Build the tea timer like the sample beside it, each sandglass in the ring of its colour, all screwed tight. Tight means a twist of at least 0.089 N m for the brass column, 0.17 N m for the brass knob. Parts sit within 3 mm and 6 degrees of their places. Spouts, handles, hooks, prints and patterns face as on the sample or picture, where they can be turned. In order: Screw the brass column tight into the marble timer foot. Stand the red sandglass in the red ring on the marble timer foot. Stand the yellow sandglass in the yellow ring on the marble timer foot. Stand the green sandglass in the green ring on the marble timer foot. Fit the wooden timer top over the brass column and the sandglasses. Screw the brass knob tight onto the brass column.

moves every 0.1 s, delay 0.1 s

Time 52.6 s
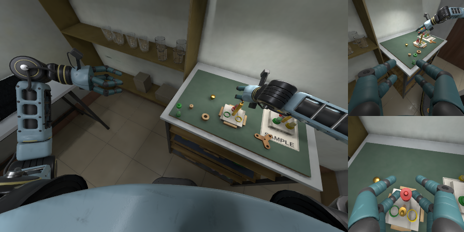C557 R582601347520571567596500471038t518473631i519527631m481518632r481482632e621559252 L444574339588541525529495405039t519528631i519473631m481473631r481527631e392596263

R500506499
R500504499
R500502499
hold
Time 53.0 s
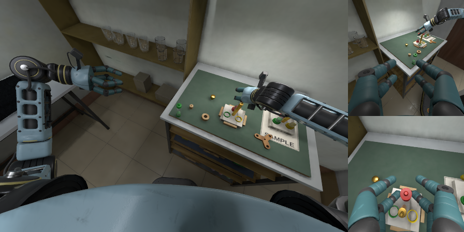C557 R582603347520571567596500471038t518473631i519527631m481518632r481482632e621559252 L444574339588541525529495405039t519528631i519473631m481473631r481527631e392596263

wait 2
Rm500499499r500501499
Rm500500501r500499500
Rt500498500i500502500m500502500r500498500
Rt500495500i500505500m500504500r500497500
Rt500497500i500503500m500504499r500496500
Rt500501500m500505500r500496500
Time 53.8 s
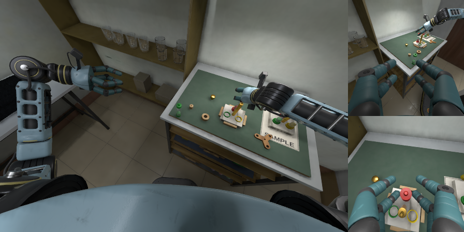C557 R582603347520571567596500471043t518470631i519529631m481521632r481479632e621559252 L444574339588541525529495405039t519528631i519473631m481473631r481527631e392596263

Rt500501500m500508499r500491499
Ri500499500r500493499
Rr500495499
hold
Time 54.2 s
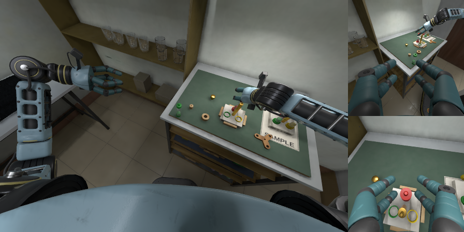C557 R582603347520571567596500471043t518471631i519530631m481529631r481471631e621559252 L444574339588541525529495405039t519528631i519473631m481473631r481527631e392596263

R500498499
R500494498
R502485498m500499500r500501500
R504474499
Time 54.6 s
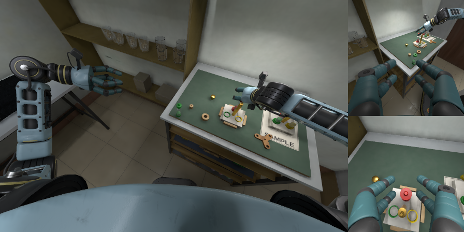C557 R582601346520571567596500471042t518471631i519529631m481530631r481470631e621559252 L444575339588541525529495405039t519528631i519473631m481473631r481527631e392596263

R511465500499500500500
R520459500498500500500
R533462500497500501500
R546470500495500501500
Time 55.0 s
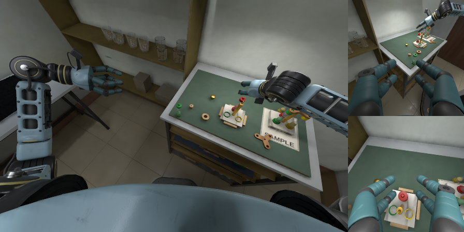C557 R586590347520572566596500471042t518471631i519529631m481529631r481471631e623554249 L444575339588541525529495405039t519528631i519473631m481473631r481527631e392596263

R557482500494500502500
R564492501493500502500
R568497501494500502500
R569500501493500502500
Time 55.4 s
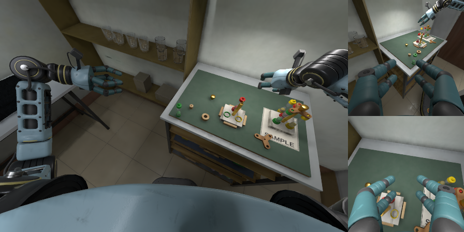C557 R605585347518578561596500472042t518471631i519529631m481529631r481471631e624550242 L444574339588541525529495405039t519528631i519473631m481473631r481527631e392596263

R569502501493500502500
R569504501493500501500
R565510501494500501500
R560519500494501501500
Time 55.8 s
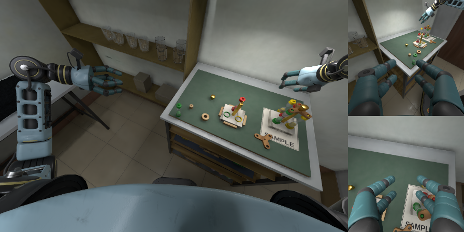C557 R629586348515583554596501472042t518471631i519529631m481529631r481471631e624550242 L444574339588541525529495405039t519528631i519473631m481473631r481527631e392596263

R549527500495501501500
R536533500496500500500
R523531500
R512525499
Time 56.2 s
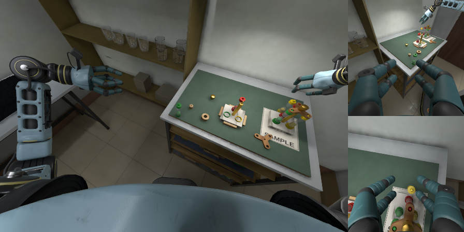C557 R645595348513586549596501472042t518471631i519529631m481529631r481471631e623553246 L444574339588541525529495405039t519528631i519473631m481473631r481527631e392596263

R505516499
R501508499
R499503499
hold
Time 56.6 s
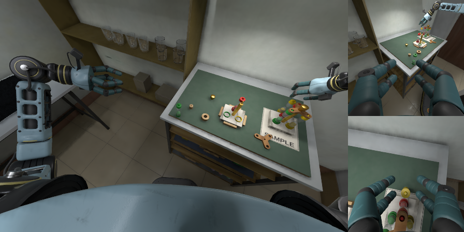C557 R648601348514586549596500472042t518471631i519529631m481529631r481471631e623554246 L444574339588541525529495405039t519528631i519473631m481473631r481527631e392596263

hold
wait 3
R498499499
hold
hold
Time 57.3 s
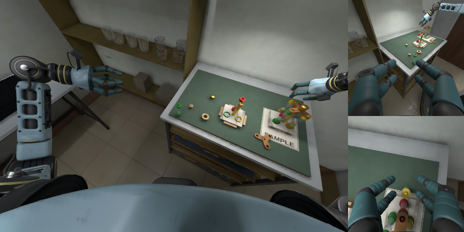C557 R647601348514586549596500472042t518471631i519529631m481529631r481471631e623554246 L444574339588541525529495405039t519528631i519473631m481473631r481527631e392596263

hold
R499503499499501500500i500499500m500499500r500501500
R500509498t500505499i500491498m500491498r500509498
R500515498t500502501i500498500m500498500r500502500
R500519498t500507499i500489497m500489497r500511497
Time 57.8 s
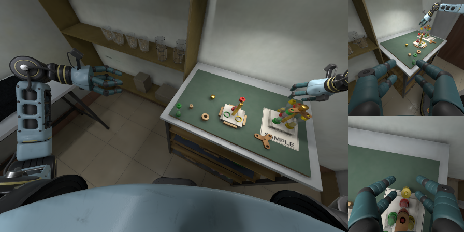C557 R648603348515587548596500471035t518474630i519525631m481525630r481475630e623554246 L444574339588541525529495405039t519528631i519473631m481473631r481527631e392596263

R499517499500500501500t500499501i500502501m500503501r500497501
R499513499
Ri500505501
hold
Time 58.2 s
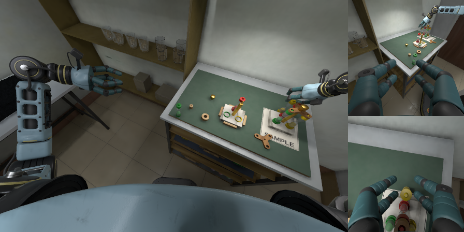C557 R647609348514587548596501471036t518473631i519526631m481526631r481474631e623555247 L444574339588541525529495405039t519528631i519473631m481473631r481527631e392596263

Rm500501500r500499500
Ri500501500
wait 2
Rm500490500r500510500
hold
Rr500509500
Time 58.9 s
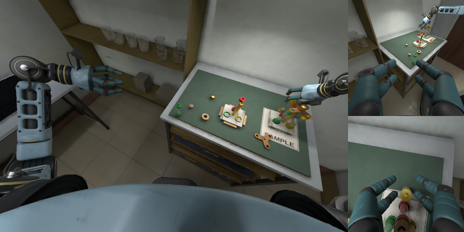C557 R647609348514587548596501471038t518473631i519527631m481520631r481480631e623555247 L444574339588541525529495405039t519528631i519473631m481473631r481527631e392596263

hold
Rm500495499r500505499
Rm500493499r500507499
Rm500491498r500509498
Rm500489497r500511497
Rm500487496r500512496
Rm500486495r500513495
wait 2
R499496499
R499490499
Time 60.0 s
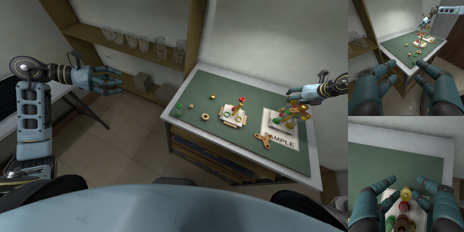C557 R647608348514587548596501471038t518473631i519527631m481518632r481482632e623555247 L444574339588541525529495405039t519528631i519473631m481473631r481527631e392596263

R498479498
R497467498
R495454498500499500500
R493444497499498500500
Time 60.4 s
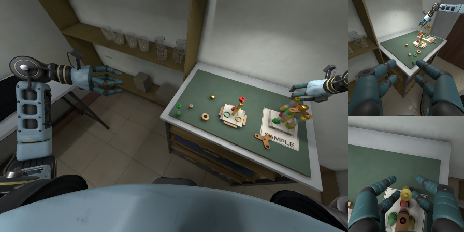C557 R646597347514587548596500472038t518473631i519527631m481518632r481482632e623553246 L444574339588541525529495405039t519528631i519473631m481473631r481527631e392596263

R491438497499497500500
R488439496499496500500
R479448493499494500500
R470461491499491500500
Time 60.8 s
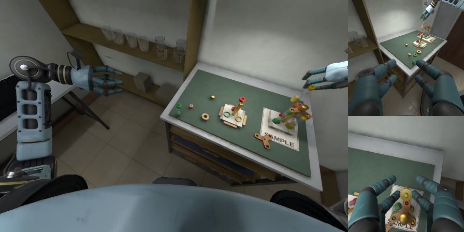C557 R643579346512587547597500476038t518473631i519527631m481518632r481482632e623551247 L444574339588541525529495405039t519528631i519473631m481473631r481527631e392596263

R459480488499487500500
R449496485499484500500
R443511484498483501500
R440519483499482501500
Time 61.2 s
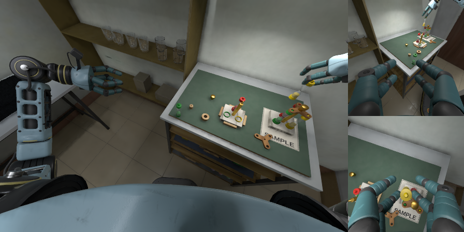C557 R625576342503588548600499494038t518473631i519527631m481518632r481482632e624549242 L444574339588541525529495405039t519528631i519473631m481473631r481527631e392596263

R439525483499481501500
R439526482500481501500
R439526482500481502500
R439526482500481502500
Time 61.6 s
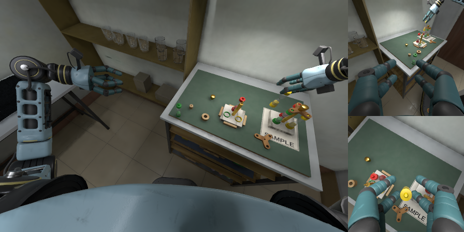C557 R604584336493588547599499516038t518473631i519527631m481518632r481482632e624547236 L444574339588541525529495405039t519528631i519473631m481473631r481527631e392596263

R440527483501481502500
R443528484501482502500
R452528486502485502500
R461526488501488502500
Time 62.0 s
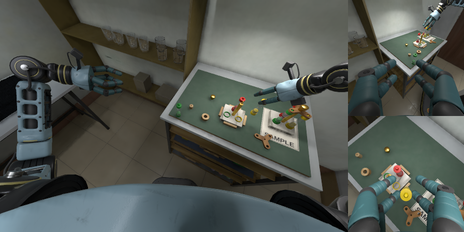C557 R586594332483587546594500535038t518473631i519527631m481518632r481482632e625547235 L444575339588541525529495405039t519528631i519473631m481473631r481527631e392596263

R475521491501492501500
R485515495
R493509497
hold
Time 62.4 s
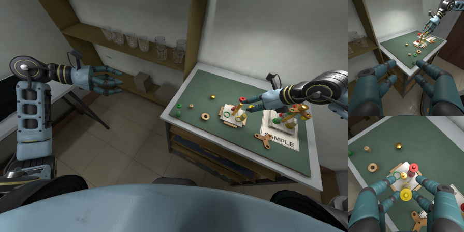C557 R581599330480587546592500540038t518473631i519527631m481518632r481482632e624548236 L444574339588541525529495405039t519528631i519473631m481473631r481527631e392596263

hold
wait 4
R501500499
hold
hold
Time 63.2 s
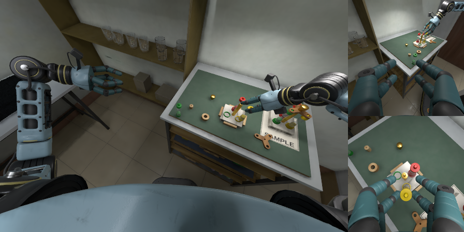C557 R581599330480586546592500540038t518473631i519527631m481518632r481482632e624548236 L444574339588541525529495405039t519528631i519473631m481473631r481527631e392596263

hold
R499500501
R499501503
R498504505
R498506505
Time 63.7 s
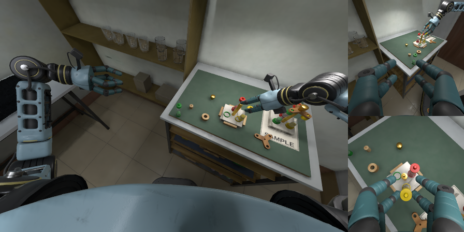C557 R580600332480587546592500540038t518473631i519527631m481518632r481482632e624549237 L444574339588541525529495405039t519528631i519473631m481473631r481527631e392596263

R498508504500499501500
R499509502
R499508500
R499505499
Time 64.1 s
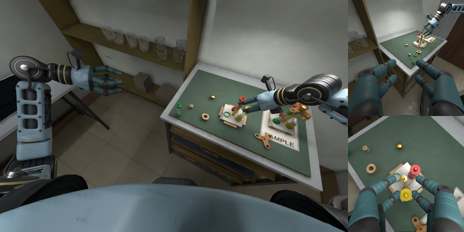C557 R580603333479586546591501541038t518473631i519527631m481518632r481482632e624550238 L444574339588541525529495405039t519528631i519473631m481473631r481527631e392596263

hold
R500501499
hold
R500500499
hold
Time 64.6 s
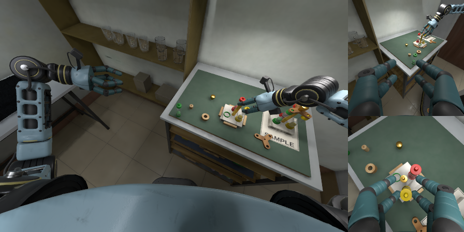C557 R580604333479586546591501541038t518473631i519527631m481518632r481482632e624550238 L444574339588541525529495405039t519528631i519473631m481473631r481527631e392596263

hold
Rm500499500r500501500 L506500499500499501500
R500499499m500501500r500501500 L513501499500498502500
R500496499t500498500i500502500m500502500r500498500 L527503499499497503500
R501491498500500499500t500495500i500505500m500504500r500496500 L539505499498496505500
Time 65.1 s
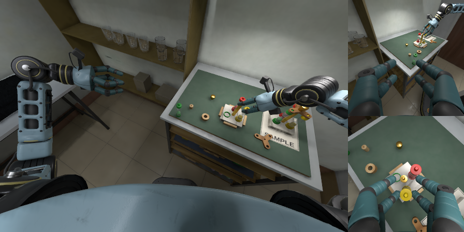C557 R580603333479586546591501541038t518473631i519527631m481520632r481481632e624550238 L447575340587542526531495405039t519528631i519473631m481473631r481527631e393596263

R503483495499497497500t500496500i500504500m500504500r500495500 L551509499498494506500
R507476492498493495500t500499500i500501500m500505500r500494500 L558512499498493507500
R514473485495485490500t500501500m500508499r500492499 L562516499498492507500e514505516
R521474478493477485500r500494499 L563518499498492507500e519506520
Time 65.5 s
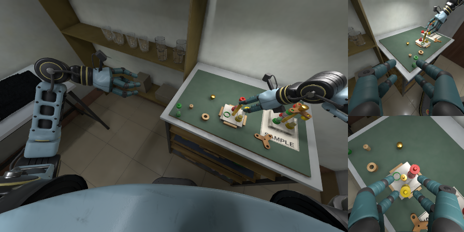C557 R581598331480588543589498545045t518469631i519530631m481524632r481475632e624548237 L464579340581549530538495407039t519528631i519473631m481473631r481527631e395596267

R529480471489468481500t500501500m500504499 L563522499499492507500e524508521
R535487466486461479500 L562525499499492507500e528509521
R538492462484456480500 L560528498499492507500e533511519
R539495461482454482500 L558530498499492507500e536512517
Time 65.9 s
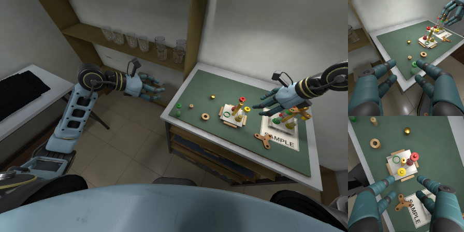C557 R591592321487596525565489575043t518470631i519530631m481529631r481470631e624546235 L485587340574557536546497411039t519528631i519473631m481473631r481527631e404599274

R536497464482456486500 L551529498500493506500e534512513
R531498468483461489500 L541527499500494504500e530511508
R523499475486470492500 L528521499500495503500
R516500482490479495500 L517515499
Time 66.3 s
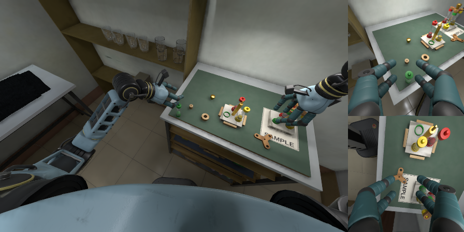C557 R604591308497600500515500599043t518470631i519530631m481529631r481470631e624546234 L502598340566562542554500416039t519528631i519473631m481473631r481527631e414603277

R508500490
R503500495497495499500
L500501499
hold
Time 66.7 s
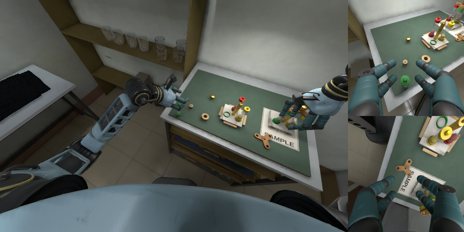C557 R607591305499600495506505600043t518470631i519530631m481529631r481470631e624546234 L505600340565563543555500416039t519528631i519473631m481473631r481527631e416604277

hold
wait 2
L498499499
R498499499 L497499499
hold
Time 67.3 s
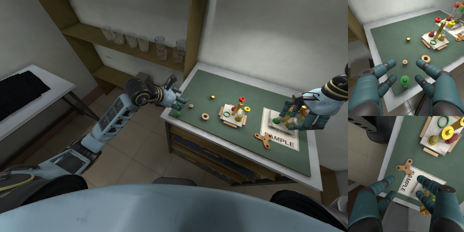C557 R607591305499600495505505600043t518470631i519530631m481529631r481470631e624546234 L505600340565563543555500416039t519528631i519473631m481473631r481527631e416604277

L497500499
hold
hold
hold
L500504500
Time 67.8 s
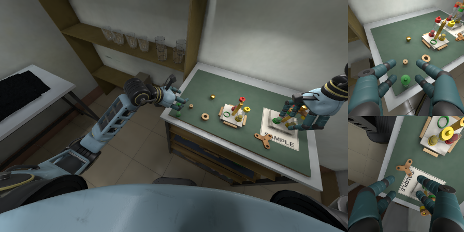C557 R607591305499600495505505600043t518470631i519530631m481529631r481470631e624546234 L504600340565563543555500416039t519528631i519473631m481473631r481527631e415604277

L500509501
L500516501
L500519500
L499518500
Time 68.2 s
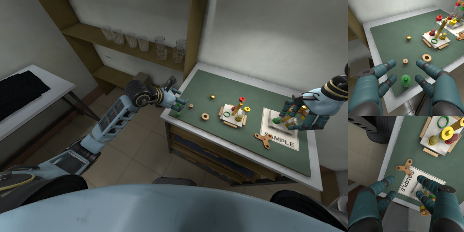C557 R607591305499600495505505600043t518470631i519530631m481529631r481470631e624546234 L505603341565563543555500416039t519528631i519473631m481473631r481527631e415604275

L499513499
L499507499
hold
hold
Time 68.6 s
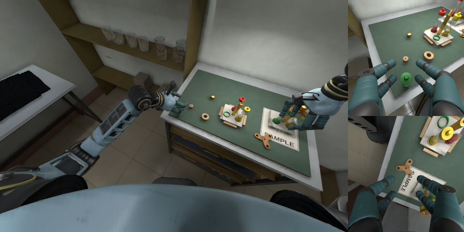C557 R607591305499600495505505600043t518470631i519530631m481529631r481470631e624546234 L505608341565563543555500416039t519528631i519473631m481473631r481527631e414605274

hold
Lm500508500r500492500
Lm500511500r500489500
hold
hold
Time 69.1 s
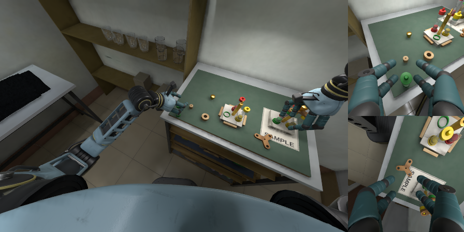C557 R607591305499600495505505600043t518470631i519530631m481529631r481470631e624546234 L505608341565563543555500416039t519528631i519473631m481480631r481520631e414605274

Lm500505500r500495500
Lm500507499r500493499
Lm500509498r500491498
Lm500511496r500489496
Lm500511495r500489495
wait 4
Rt500495501i500505501m500506501r500495501
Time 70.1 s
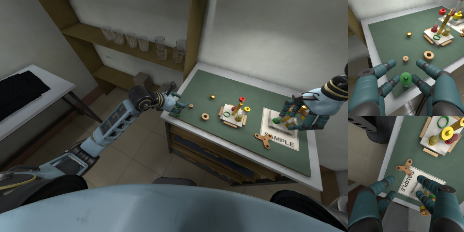C557 R607591305499600495505505600043t518470631i519530631m481529631r481470631e624546234 L505608341565563543555500416039t519528631i519473631m481482631r481518631e414605274

Rt500483503i500517503m500517503r500483503
Rt500471502i500529502m500529502r500471502
Rt500471499i500531499m500531499r500469499
Rt500479497i500523497m500524497r500477497
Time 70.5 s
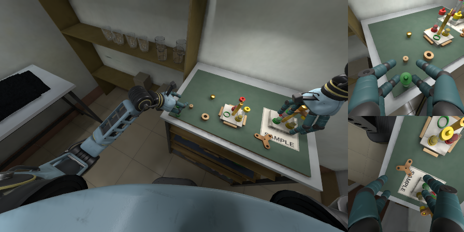C557 R607591305499600495505505600100t518441633i519557633m481557633r481443633e624546234 L505608341565563543555500416039t519528631i519473631m481482631r481518631e414605274

Rm500513497
hold
hold
Rt500505500i500495500m500494500r500505500 L499495499
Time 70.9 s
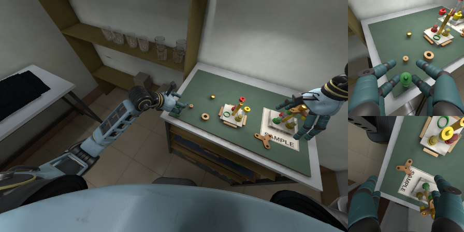C557 R607591305499600495505505600112t518434631i519565631m481565631r481435631e624546234 L505608341565563543555500416039t519528631i519473631m481482631r481518631e414605274

Rt500512500i500488500m500488500r500512500 L500490499
Rm500488500 L502479499
Rt500510499i500489499m500489499r500511499 L505469499500501500500e511494516
Rt500510499i500489499m500489499r500511499 L513460498500502500500e520491524
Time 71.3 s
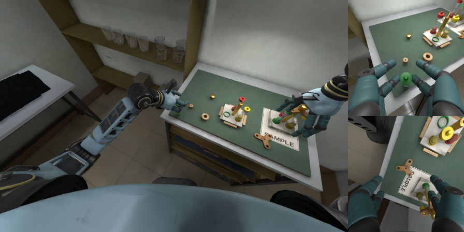C557 R607591305499600495505505600091t518447631i519554631m481553631r481446631e624546234 L506602341565563543555500416039t519528631i519473631m481482631r481518631e416604277

Rt500511497i500489497m500489496r500511497 L524457498500504500500e528488531
Rt500512490i500488490m500488489r500512490 L538461497500506501500e537485534
Rt500516484i500484485m500482483r500516485 L550468496499508501500e543483534
Rt500515484i500485484m500485484r500516484 L559475495500510500500e548482529
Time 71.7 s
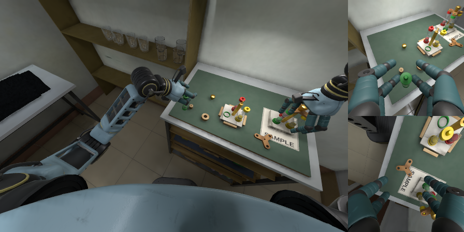C557 R607591305499600495505505600060t518462623i519539624m481538623r481461624e624546234 L517589340567564538550500413039t519528631i519473631m481482631r481518631e427599287

Rt500512488i500488487m500488488r500512487 L564481495500511500500e550481525
Rt500501499i500498499m500499499r500502499 L566487494500511500500e550480519
Rt500508496i500487495m500487494r500513495 L567491494500511500500e550479514
Rt500502498i500498497m500498497r500502497 L567496494501511499500e548479509
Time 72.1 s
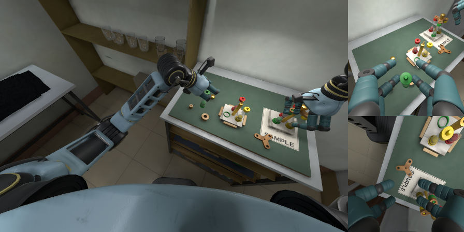C557 R606591305499600495505505600039t519472614i519528615m481527614r481472615e624546234 L540584338571565529538500408039t519528631i519473631m481482631r481518631e444592295

Rt500502497m500499497r500501496 L565501495501511498500e546481505
Rt500498499i500503498m500503499r500497498 L558511495501510498500e537484502
L548520496501508498500e526486502
Ri500500499r500500499 L534529497501506498500e515493500
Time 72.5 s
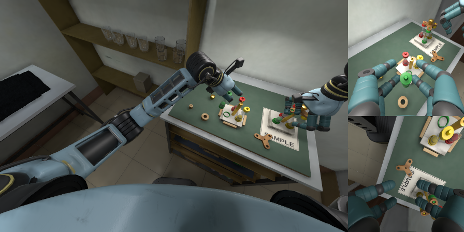C557 R606591305499600495505505600036t519474610i519526611m481525610r481474611e624546234 L562588336574564520525500403039t519528631i519473631m481482631r481518631e457586296

L520533498
L509529499
L503521499
L500511499
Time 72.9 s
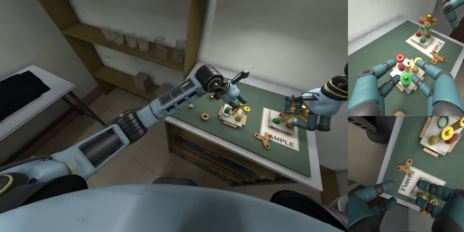C557 R606591305499600495505505600035t519474610i519525610m481525610r481474610e624546234 L566596336575563519524500403039t519528631i519473631m481482631r481518631e459587295

L499505499
hold
hold
hold
L501501500
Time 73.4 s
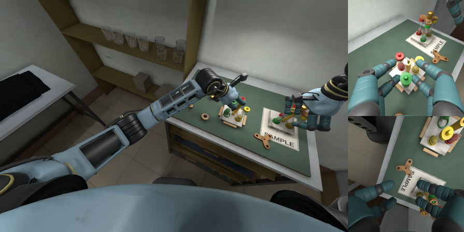C557 R606591305499600495505505600035t519474610i519525610m481525610r481474610e624546234 L567598336576563519524500403039t519528631i519473631m481482631r481518631e459587295

L503502500
L505505500500501500500
L506507501e505495501
L504509500e502495503
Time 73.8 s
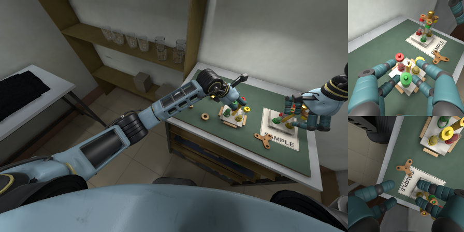C557 R606591305499600495505505600035t519474610i519525610m481525610r481474610e624546234 L568600337576563518523500403039t519528631i519473631m481482631r481518631e460587295

L502509500e499496503
L500508500e498498502
L499505500
L498503499
